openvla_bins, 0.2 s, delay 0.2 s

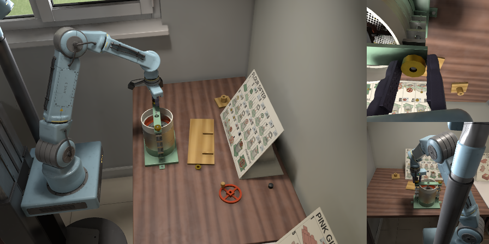R -130 -105 1527, 3 75 67, -39 -60 70, 34. Camera 1153, -4 -75 -67

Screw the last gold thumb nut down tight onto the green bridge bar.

125 131 125 125 64 71 121
